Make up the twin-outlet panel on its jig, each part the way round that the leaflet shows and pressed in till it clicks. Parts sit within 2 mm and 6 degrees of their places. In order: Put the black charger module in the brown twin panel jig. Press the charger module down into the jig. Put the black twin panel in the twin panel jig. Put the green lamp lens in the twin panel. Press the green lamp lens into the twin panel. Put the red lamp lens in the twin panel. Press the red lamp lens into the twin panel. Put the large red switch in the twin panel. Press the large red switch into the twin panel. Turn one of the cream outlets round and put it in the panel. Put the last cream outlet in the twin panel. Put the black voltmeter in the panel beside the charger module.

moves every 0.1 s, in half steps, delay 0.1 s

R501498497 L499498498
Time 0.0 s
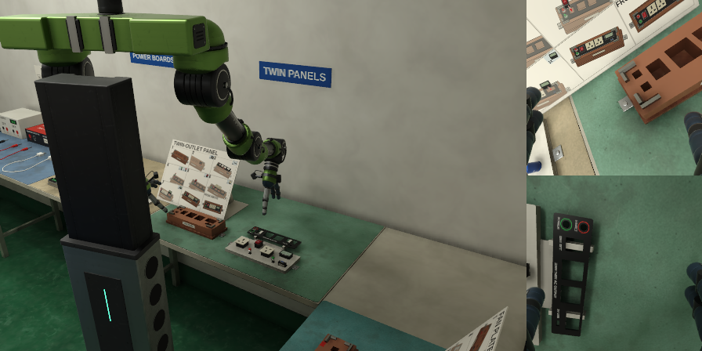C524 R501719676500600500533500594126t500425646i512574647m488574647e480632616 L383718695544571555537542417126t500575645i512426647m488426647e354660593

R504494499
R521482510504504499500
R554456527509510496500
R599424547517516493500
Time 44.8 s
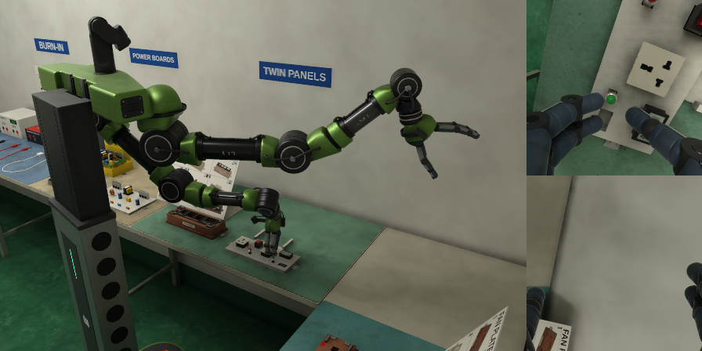C524 R625613541581558490558419493126t500425646i512573646m488574647e518614554 L504733612499600495532505595020t500519646i512482646m488483646e416672625

hold
L496522500
L496546500
L494550499
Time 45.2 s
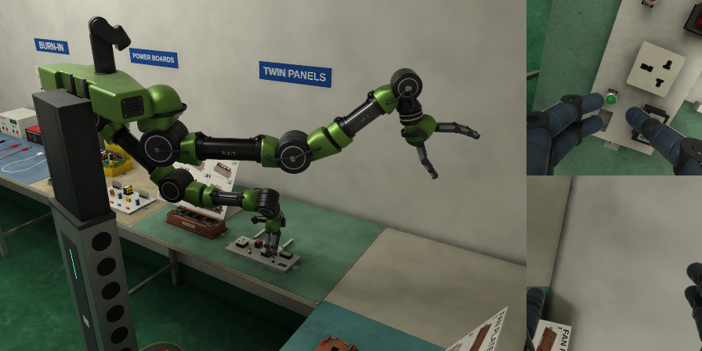C524 R625613541581558490558419493126t500425646i512573646m488574647e518614554 L504734612498600495532505595020t500519646i512482646m488483646e417672625

L496536500
hold
hold
hold
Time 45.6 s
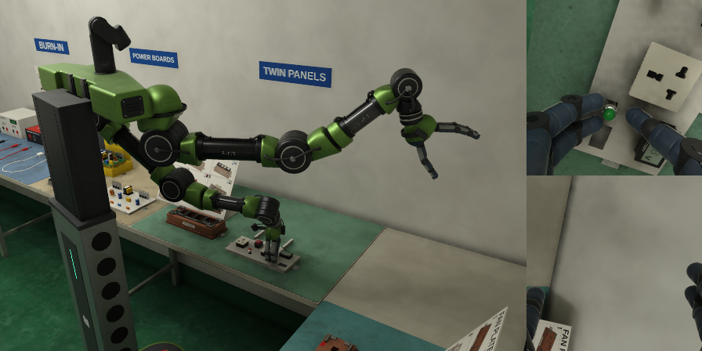C524 R625613541581558490558419493126t500425646i512573646m488574647e518614554 L504741612498600496532505595020t500519646i512482646m488483646e417671625

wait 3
L494498499
L494496499
hold
hold
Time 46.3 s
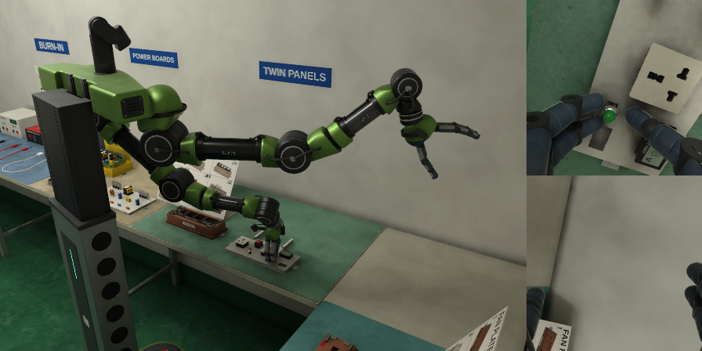C524 R625613541581558490558419493126t500425646i512573646m488574647e518614554 L504741612498600496532505595020t500519646i512482646m488483646e417672625

hold
Lt500493501i500505501m500505501
hold
Lt500492500i500505501m500505501
Lt500494499i500506499m500505499
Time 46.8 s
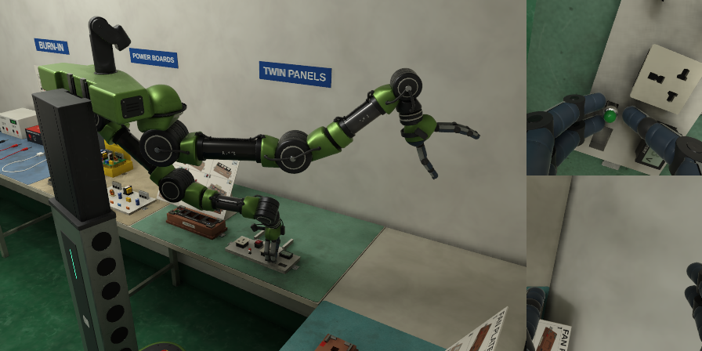C524 R625613541581558490558419493126t500425646i512573646m488574647e518614554 L504741612498600496532505595011t500514647i512486647m488486647e417672625

Li500504499
Lt500497499m500503499
Lt500496499i500504499m500504499
Lt500495498i500506498m500506499
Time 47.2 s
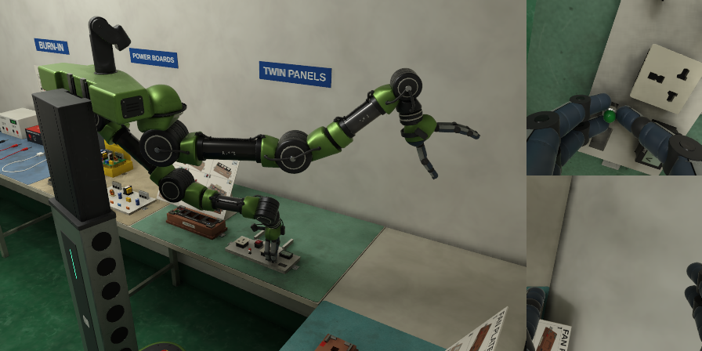C524 R625613541581558490558419493126t500425646i512573646m488574647e518614554 L504741612498600495532505595005t500511646i512488647m488489647e417672625

Lt500494498i500507498m500507499
Lt500493497i500508497m500508498
Lt500492496
Lm500506497
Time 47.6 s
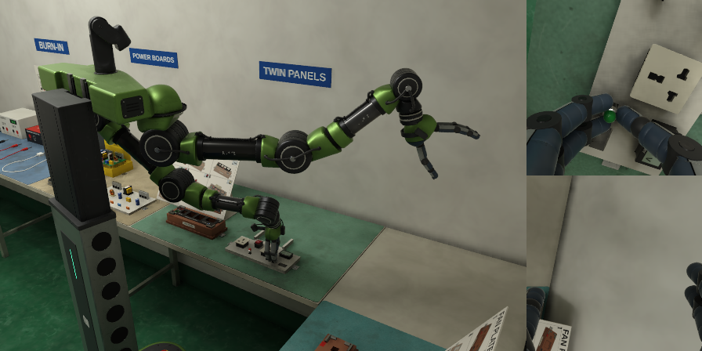C524 R625613541581558490558419493126t500425646i512573646m488574647e518614554 L504741612498600495532505595002t500510646i512490647m488491647e417672625

hold
hold
L496484500
L495466502
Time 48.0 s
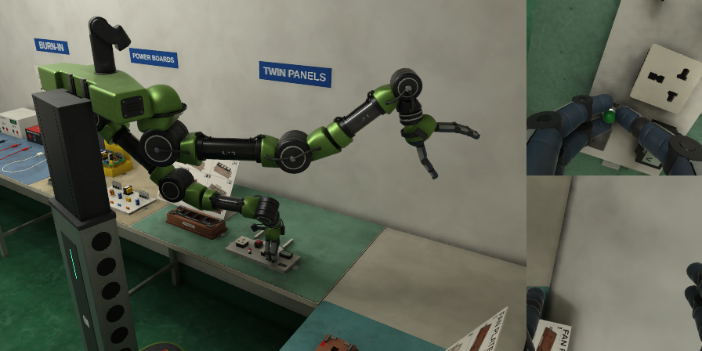C524 R625613541581558490558419493126t500425646i512573646m488574647e518614554 L504741612498600495532505595002t500509645i512490647m488491647e417672625

L494436503500500496500
L489414508499500490500
L472406519497500480500
L450412534497500471500
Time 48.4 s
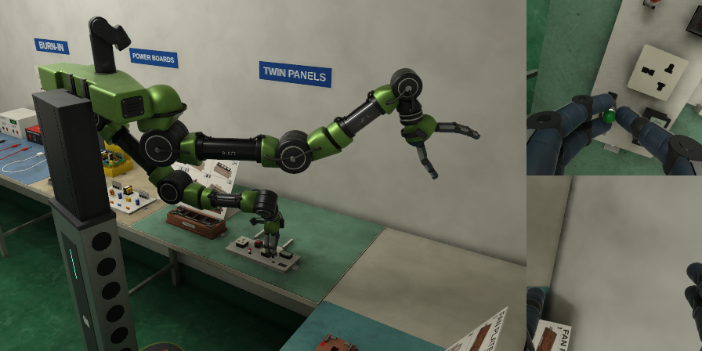C524 R625613541581558490558419493126t500425646i512573646m488574647e518614554 L503732613501600495532504595002t500509645i512490647m488491647e414675626

L428430549498498462500
L412452561500498459500
L400474571502498455500
L394488577503498454500
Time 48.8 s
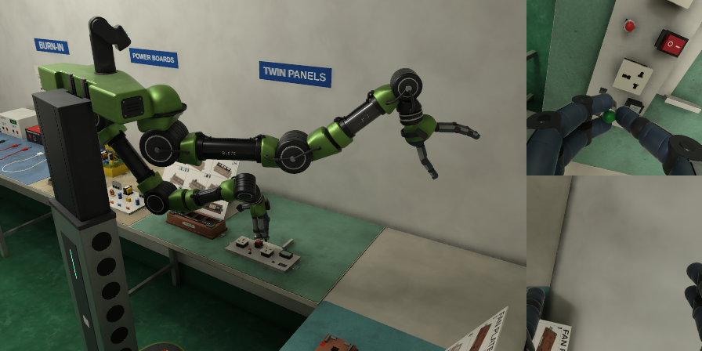C524 R625613541581558490558419493126t500425646i512573646m488574647e518614554 L492719621524597493532499595002t500509645i512490647m488491647e391693634

L391496579505498457500
L389498583507498465500
L386500584508498477500
L388500585510498490500
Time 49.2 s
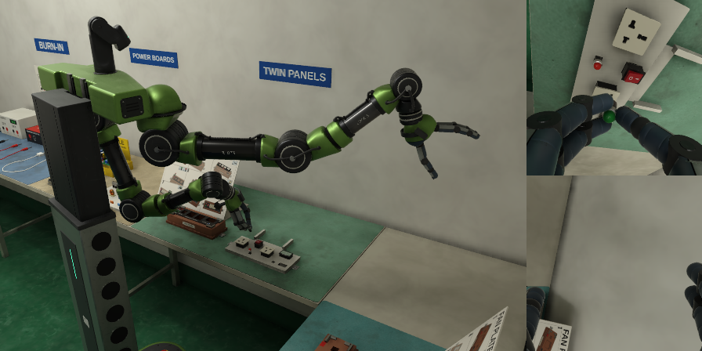C524 R625613541581558490558419493126t500425646i512573646m488574647e518614554 L475718635546589496530489595002t500509645i512490647m488491647e363703643

L388500585510498499500
L391498584511496504500
L391498584513496505500
L389500583513496505500
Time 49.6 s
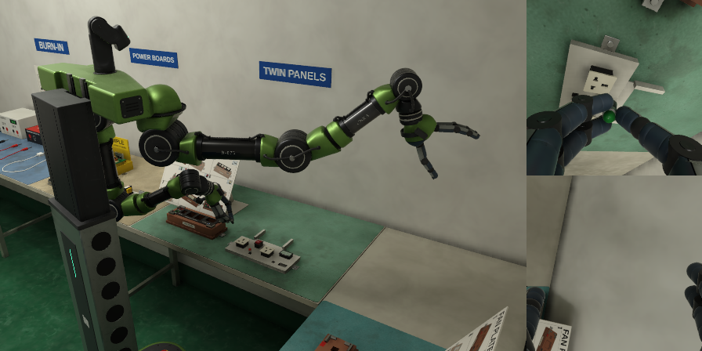C524 R625613541581558490558419493126t500425646i512573646m488574647e518614554 L457718651548588501528483594002t500509645i512490647m488491647e344704648

L389500583515496506500
L389500583515496506500
L392498582514496512500
L392498582509498521500
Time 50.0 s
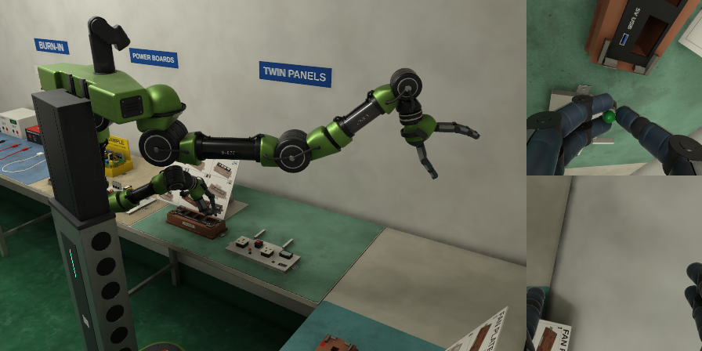C524 R625613541581558490558419493126t500425646i512573646m488574647e518614554 L441718664545589508527477594002t500509645i512490647m488491647e329701649

L396498582502498530500
L399498582495498538500
L402498579489498542500
L405498578483500543500
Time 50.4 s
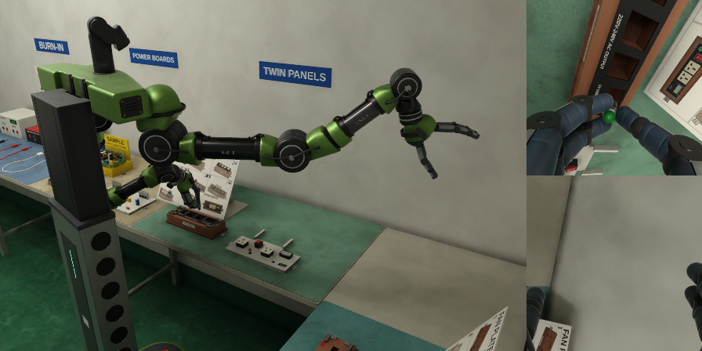C524 R625613541581558490558419493126t500425646i512573646m488574647e518614554 L421718680528595510530481594002t500509645i512490647m488491647e321699640

L405506578478500540500
L404514580475502537500
L415528568478502529500
L436542551481500522500
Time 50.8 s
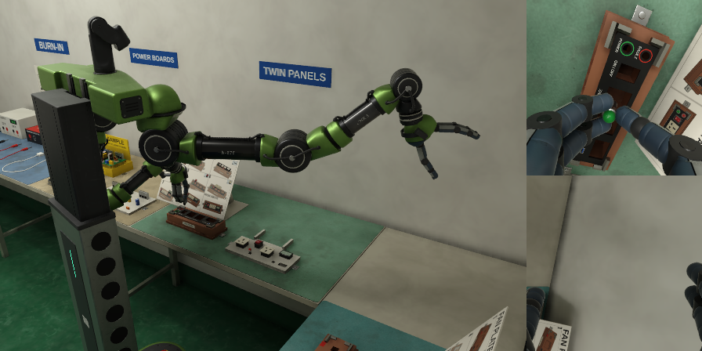C524 R625613541581558490558419493126t500425646i512573646m488574647e518614554 L406719692507600500532498595002t500509645i512490647m488491647e330701635

L460546531488500514500
L481540515
L493528505
hold
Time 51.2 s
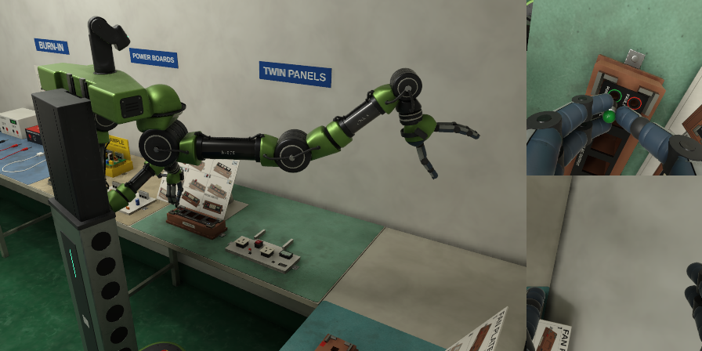C524 R625613541581558490558419493126t500425646i512573646m488574647e518614554 L398727699497600491533510594002t500509645i512490647m488491647e334701633

hold
hold
hold
hold
hold
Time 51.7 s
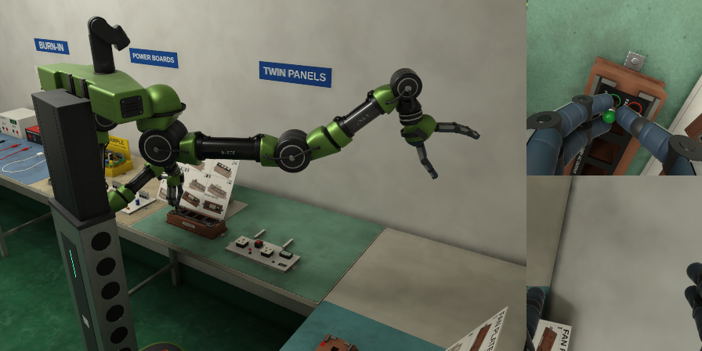C524 R625613541581558490558419493126t500425646i512573646m488574647e518614554 L398728699497600491533509594002t500509645i512490647m488491647e334701633

L498500499
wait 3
L497502501
L498506499498500499500
L498510499496500498500
L498510499
L497508501
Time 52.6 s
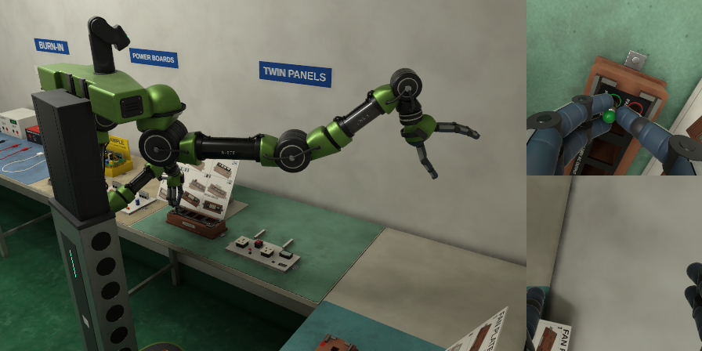C524 R625613541581558490558419493126t500425646i512573646m488574647e518614554 L398729699497599490533510594002t500509645i512490647m488491647e334701632

L497506501
hold
L497504501
hold
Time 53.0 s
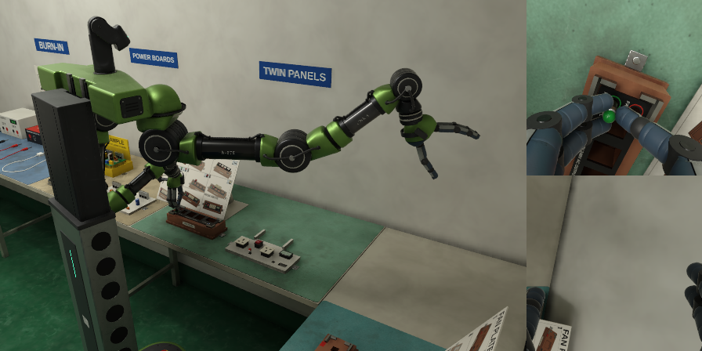C524 R625613541581558490558419493126t500425646i512573646m488574647e518614554 L398730699497599490533511594002t500509645i512490647m488491647e334701632

L497504501
hold
L498504499
hold
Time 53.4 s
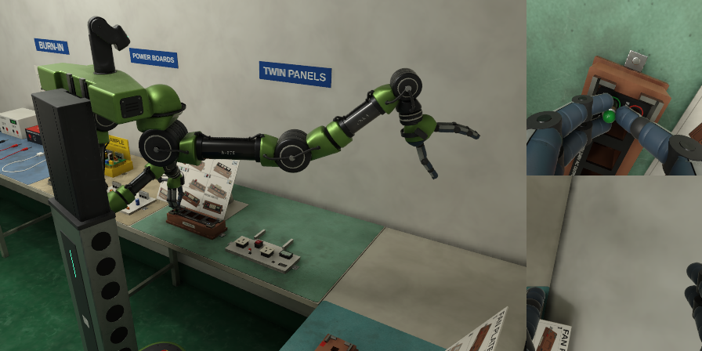C524 R625613541581558490558419493126t500425646i512573646m488574647e518614554 L398731699497599490533511594002t500509645i512490647m488491647e334701632

L498506499
L497506501
L497510501
L497510501
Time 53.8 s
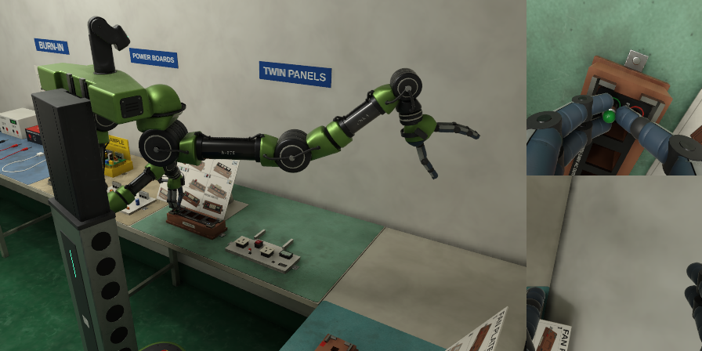C524 R625613541581558490558419493126t500425646i512573646m488574647e518614554 L398732699497599490533511594002t500509645i512490647m488491647e334701632

hold
hold
hold
hold
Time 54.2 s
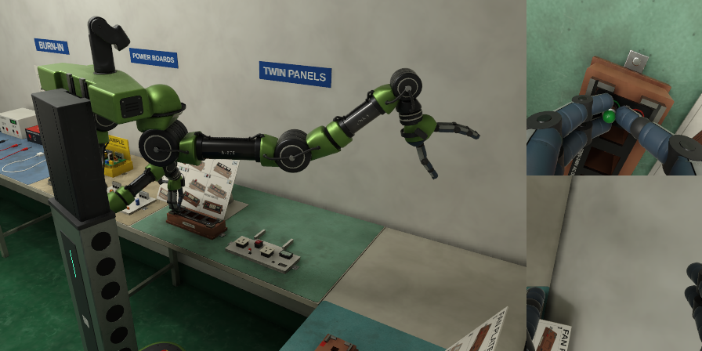C524 R625613541581558490558419493126t500425646i512573646m488574647e518614554 L398733699497599490533511594002t500509645i512490647m488491647e333701632

Lt500500501i500500499m500499500
Lt500501500i500501500m500501500
Lt500501500i500499500m500499500
Lt500502499i500498500m500498500
Lt500503500i500496500m500496500
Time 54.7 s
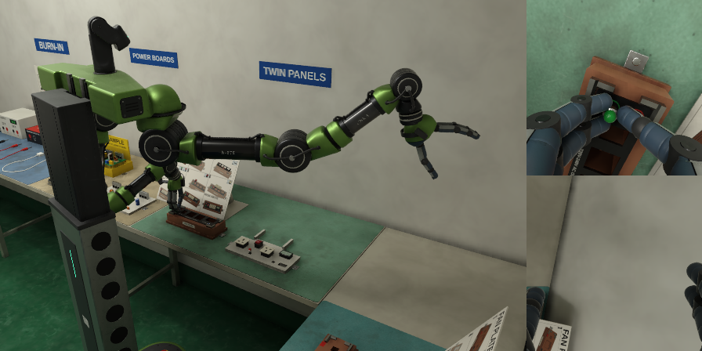C524 R625613541581558490558419493126t500425646i512573646m488574647e518614554 L398733699497599490533511594005t500511646i512489647m488490647e333701632

Lt500505500i500495500m500494500
Li500495500
Li500498500m500497500
Lm500499500
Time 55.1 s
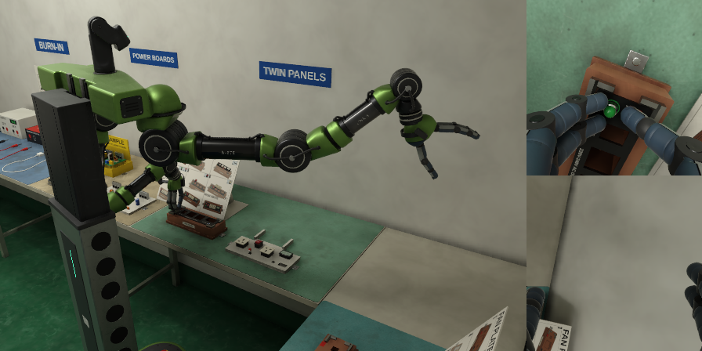C524 R625613541581558490558419493126t500425646i512573646m488574647e518614554 L398733699497599490533511594015t500516646i512484647m488484647e333701632

hold
L496490500
L496470500
L494460490
L488468471503500499500
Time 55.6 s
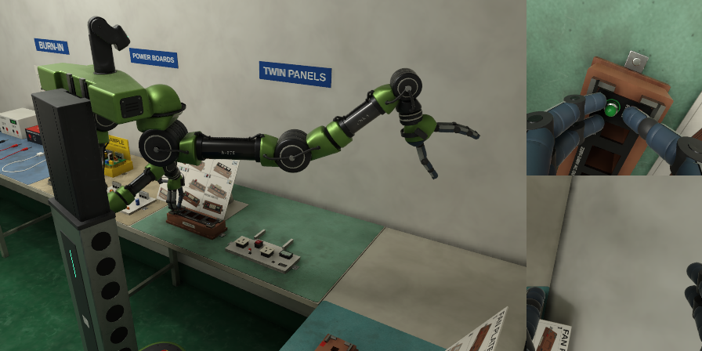C524 R625613541581558490558419493126t500425646i512573646m488574647e518614554 L398730699498599490533510594016t500517646i512484647m488484647e334701632

L488488464504500500500
L488506473
L493518487
L496524498
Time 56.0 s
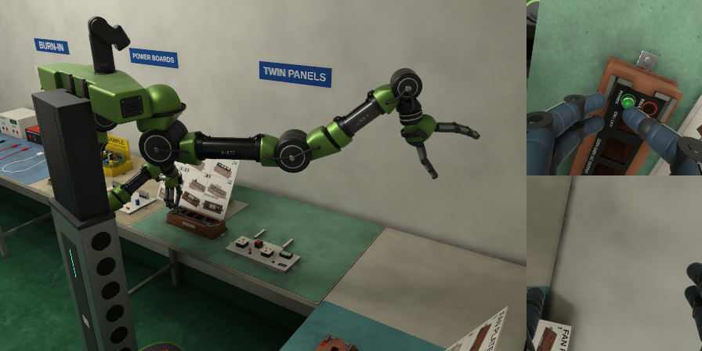C524 R625613541581558490558419493126t500425646i512573646m488574647e518614554 L397728694498600492533509594016t500517646i512484647m488484647e330700630

L500524500
L498522499m500501499
L496522498t500503501
L496520498t500504502
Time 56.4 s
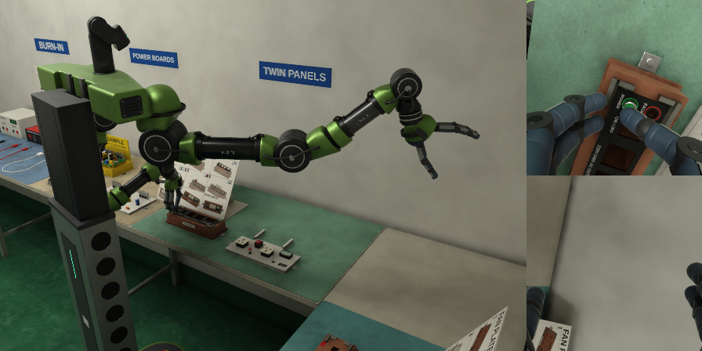C524 R625613541581558490558419493126t500425646i512573646m488574647e518614554 L397731694498600493533507594012t500513644i512484647m488484647e328699629

L496510495t500505503
L496496495t500506503
L496488495t500507504
Lt500506503
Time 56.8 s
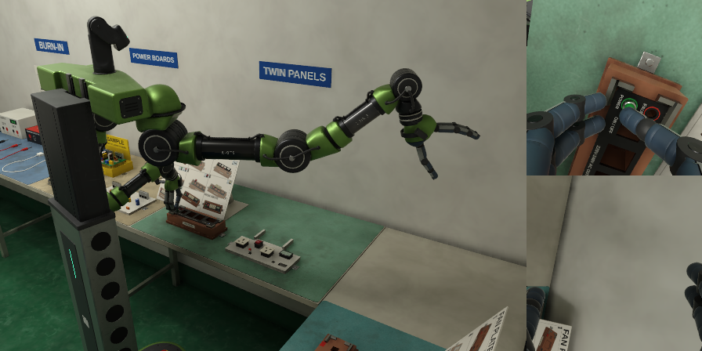C524 R625613541581558490558419493126t500425646i512573646m488574647e518614554 L397731694498600493532507594013t500514644i512484647m488485646e328700629

Lt500505502
Lt500500499
Lt500497499
L497498501
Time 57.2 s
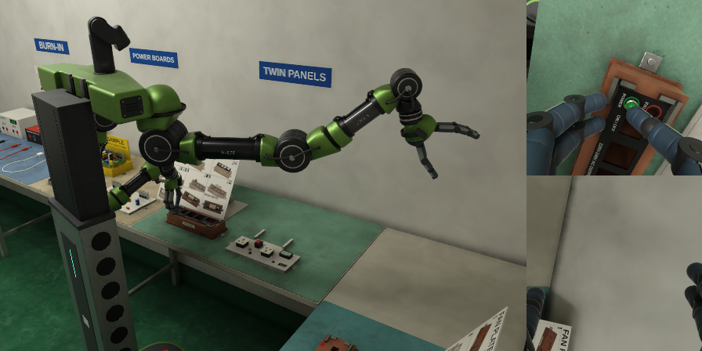C524 R625613541581558490558419493126t500425646i512573646m488574647e518614554 L397730694497600492533509594019t500520647i512484647m488485646e329700630

L500494500t500500499i500498500m500497500
L504472497503498499500
L513450489506498494500
L535440469512496486500
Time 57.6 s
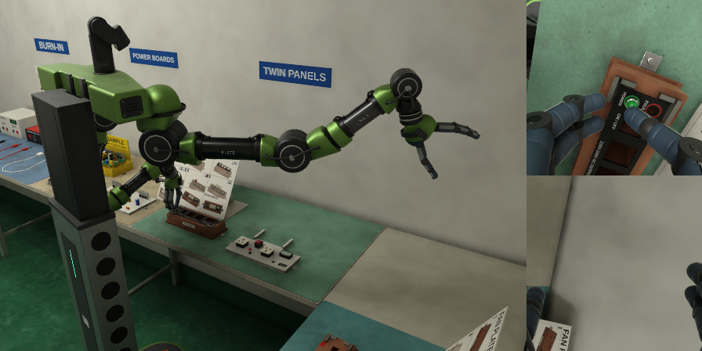C524 R625613541581558490558419493126t500425646i512573646m488574647e518614554 L397727694498600493532508594019t500518645i512483647m488483646e329700631

L561446447519496478500
L578464433522494469500
L585480428522492464500
L584494430518492459500
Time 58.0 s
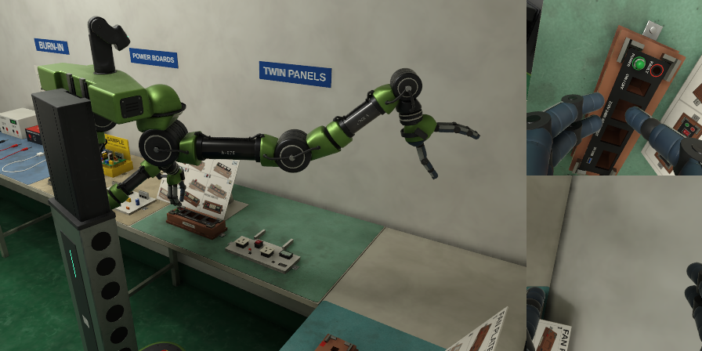C524 R625613541581558490558419493126t500425646i512573646m488574647e518614554 L408719685511599503529493595020t500519645i512482647m488482646e322699637

L587498429512494457500
L589500428506494455500
L594500424500494459500
L598502421492492468500
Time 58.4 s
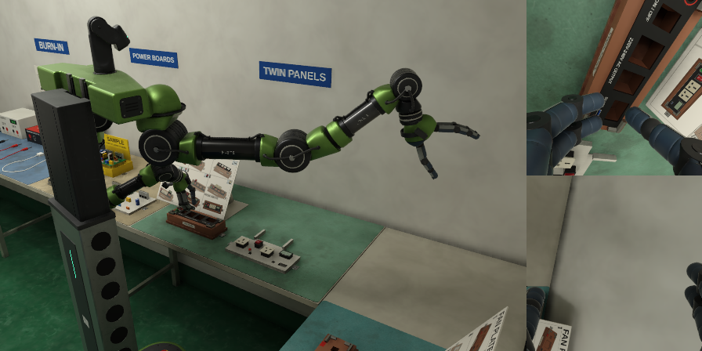C524 R625613541581558490558419493126t500425646i512573646m488574647e518614554 L424718672535593511522480596020t500519645i512482647m488482646e320699647

L600500420486494479500
L602500421484494487500
L604498422483494493500
L604498422480494503500
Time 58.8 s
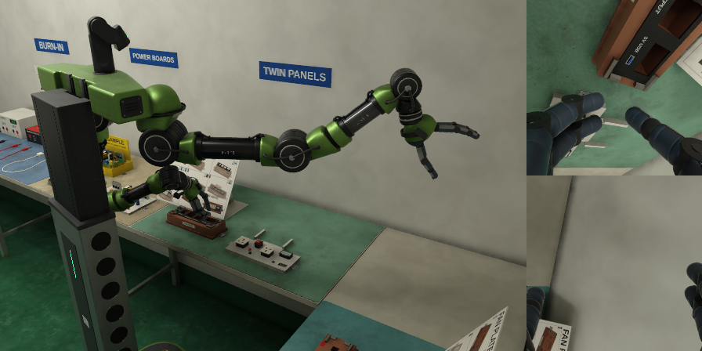C524 R625613541581558490558419493126t500425646i512573646m488574647e518614554 L441718658546589507515484598020t500519645i512482647m488482646e336703649

L604498422479494514500
L604496422480494523500
L606498423483494527500
L607502421486494534500
